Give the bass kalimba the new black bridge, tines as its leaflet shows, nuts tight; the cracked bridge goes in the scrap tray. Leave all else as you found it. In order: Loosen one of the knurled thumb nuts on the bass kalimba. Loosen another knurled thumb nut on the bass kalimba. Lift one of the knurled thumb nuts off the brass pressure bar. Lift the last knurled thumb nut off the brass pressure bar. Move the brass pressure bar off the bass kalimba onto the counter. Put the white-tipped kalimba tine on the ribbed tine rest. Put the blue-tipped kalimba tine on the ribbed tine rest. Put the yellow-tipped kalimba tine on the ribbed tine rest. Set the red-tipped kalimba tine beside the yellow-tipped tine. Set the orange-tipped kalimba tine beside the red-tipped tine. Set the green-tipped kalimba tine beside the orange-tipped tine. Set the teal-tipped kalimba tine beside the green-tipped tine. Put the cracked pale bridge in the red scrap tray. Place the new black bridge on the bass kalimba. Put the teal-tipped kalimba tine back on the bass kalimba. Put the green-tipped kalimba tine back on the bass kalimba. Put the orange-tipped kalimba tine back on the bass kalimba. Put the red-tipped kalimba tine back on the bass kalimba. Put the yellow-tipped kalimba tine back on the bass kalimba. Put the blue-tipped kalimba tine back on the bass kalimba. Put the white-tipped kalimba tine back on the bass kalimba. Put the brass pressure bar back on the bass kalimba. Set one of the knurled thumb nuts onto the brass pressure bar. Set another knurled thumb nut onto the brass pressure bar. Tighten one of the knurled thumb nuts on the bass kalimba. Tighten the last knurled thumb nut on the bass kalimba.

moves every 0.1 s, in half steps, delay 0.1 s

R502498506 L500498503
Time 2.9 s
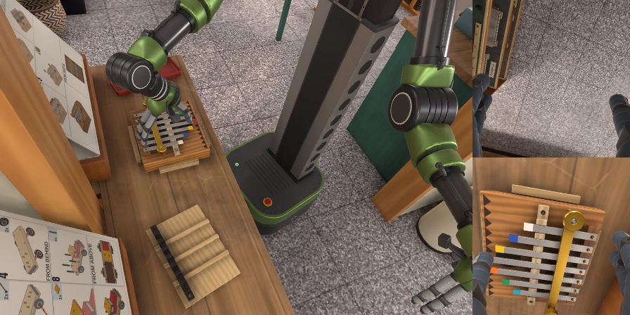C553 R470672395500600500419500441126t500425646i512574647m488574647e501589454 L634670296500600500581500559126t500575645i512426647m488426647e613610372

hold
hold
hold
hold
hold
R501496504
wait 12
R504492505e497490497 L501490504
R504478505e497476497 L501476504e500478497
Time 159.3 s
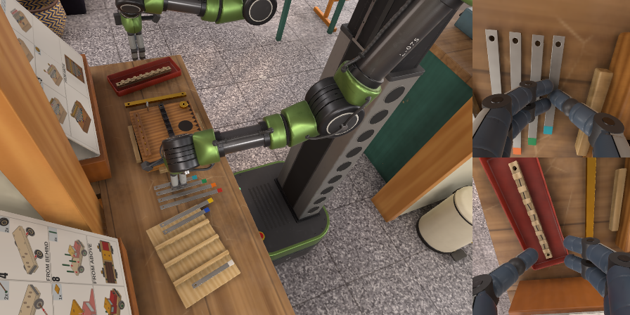C553 R437665468500600500538500407028t500477645i512522647m488522647e528616474 L479698369500600500462500592000t500507645i512494646m488494646e566616371

Lt500492497i500507498m500506498
Lt500491496i500507497m500507497
hold
Li500507497m500507497
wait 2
L502484501
L501466506
L495438516
L490418530
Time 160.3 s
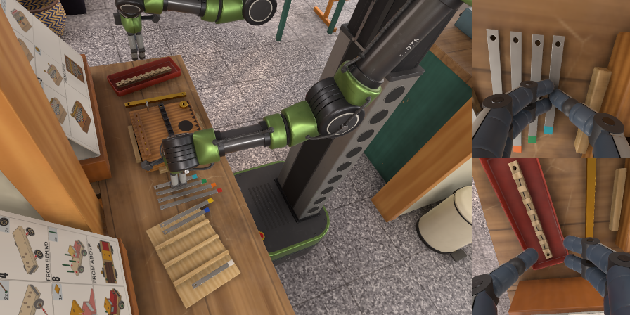C553 R437666468500600500538500407028t500477645i512522647m488522647e528616474 L479696369500600500462500592000t500507645i512494647m488494647e567616372

L484402545
L480394555
L477406565
L474428573
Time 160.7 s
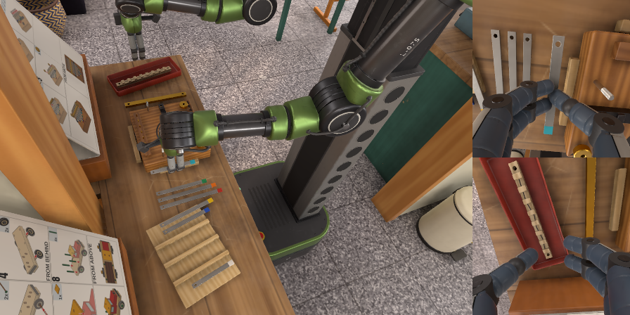C553 R437665468500600500538500407028t500477645i512522647m488522647e528616474 L476683375499600500462500592000t500507645i512494647m488494647e568616373

L466458589
L458480604
L455502618
L451514623
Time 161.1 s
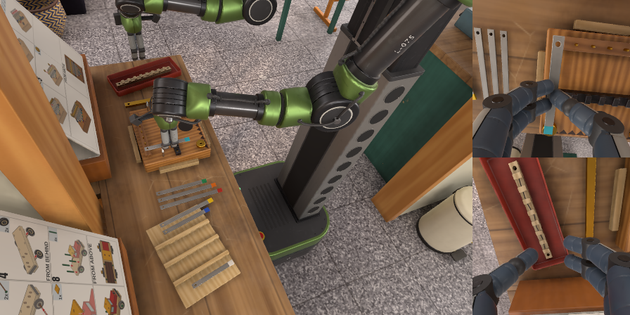C553 R437665468500600500538500407028t500477645i512522647m488522647e528616474 L471674388500600499462500592000t500507645i512494647m488494647e564615376

L453524627
L452526626
L456524617
L461522603
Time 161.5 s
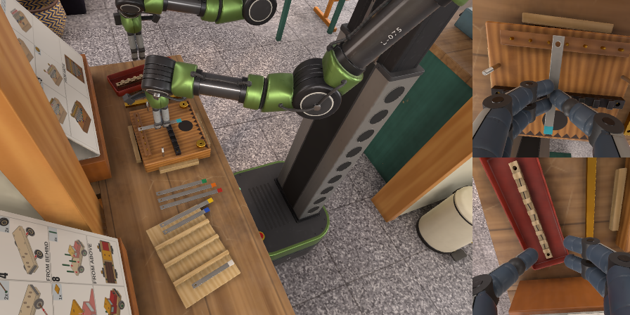C553 R437666468500600500538500407028t500477645i512522647m488522647e528616474 L463677407500600499462501592000t500507645i512494647m488494647e555612382

L471516580
L480512557
L489504534
hold
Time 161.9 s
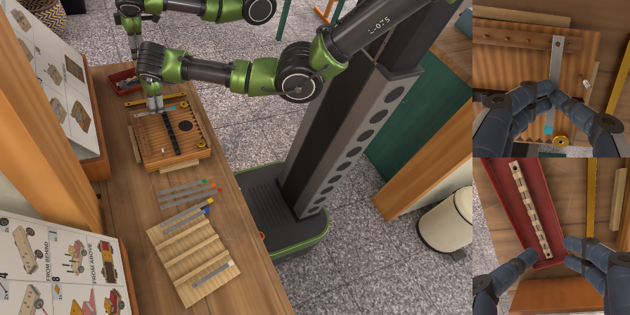C553 R437666468500600500538500407028t500477645i512522647m488522647e528616474 L457680422500600499462501592000t500507645i512494647m488494647e547607388

hold
hold
hold
L504500498
L504502498500502500500
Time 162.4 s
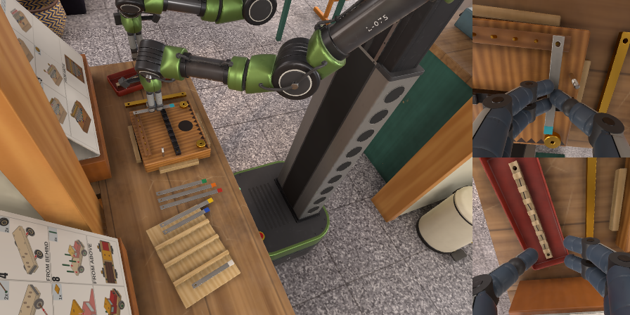C553 R437666468500600500538500407028t500477645i512522647m488522647e528616474 L456681424500600500462500592000t500507645i512494647m488494647e546606389

L504504498
L502506497
L501508498
L501510498
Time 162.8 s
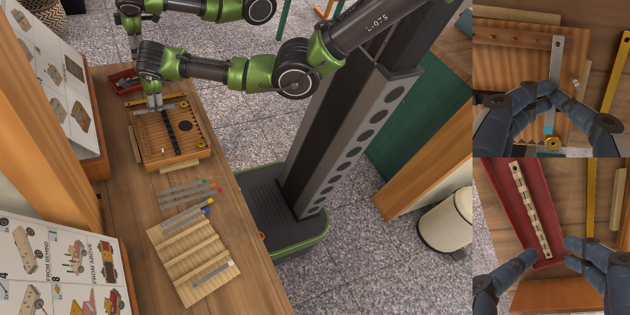C553 R437666468500600500538500407028t500477645i512522647m488522647e528616474 L457681424500600500462500593000t500507645i512494647m488494647e546606389

L503512500
L503512500
L503510500
hold
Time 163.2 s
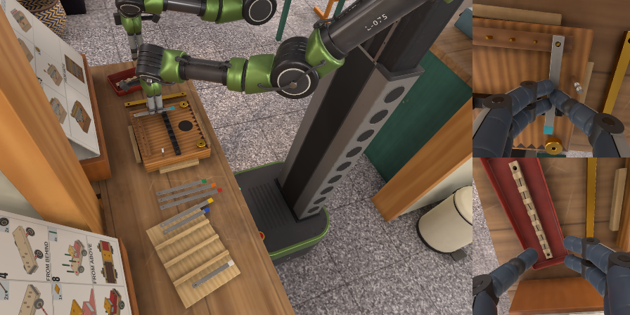C553 R437666468500600500538500407028t500477645i512522647m488522647e528616474 L456684424500600500462500593000t500507645i512494647m488494647e545606389

hold
hold
hold
Lt500494497i500505498m500504498
Lt500500499i500499499m500499499
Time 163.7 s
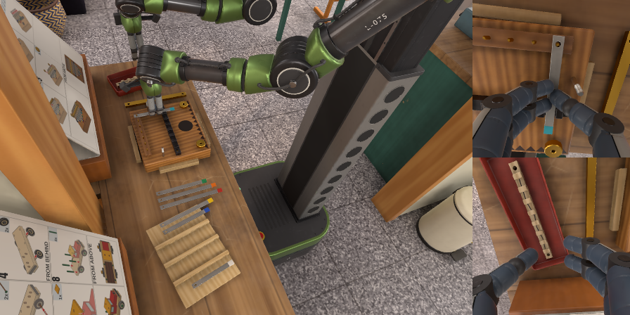C553 R437666468500600500538500407028t500477645i512522647m488522647e528616474 L456684424500600500462500593000t500507645i512494647m488494647e545606389

Lt500504500i500496500m500496500
Lt500505500i500495500m500495500
Lt500505501
L504496498
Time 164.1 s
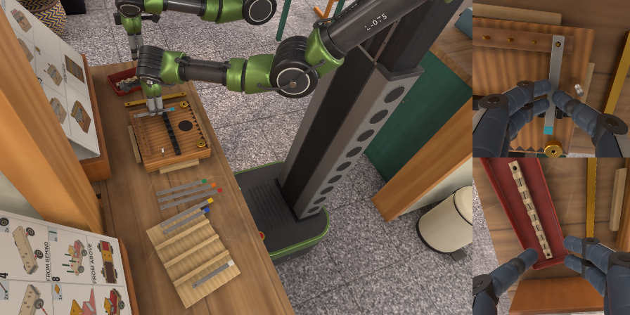C553 R437666468500600500538500407028t500477645i512522647m488522647e528616474 L456684424500600500462500593002t500510645i512491646m488491646e545606389

L504484498t500501500
L506470492
L512462477
L520464455
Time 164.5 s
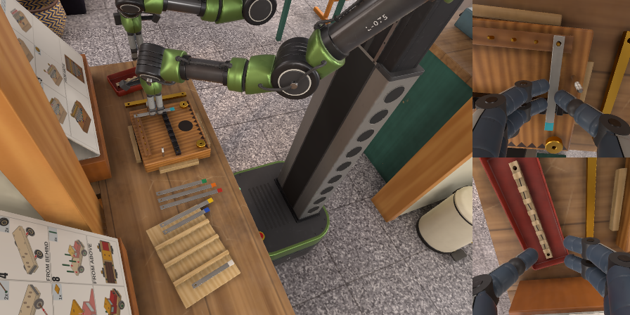C553 R437666468500600500538500407028t500477645i512522647m488522647e528616474 L457682424500600500462500593006t500512645i512489647m488489646e545606389

L532470427
L540472402
L547474383501500498500
L551474374
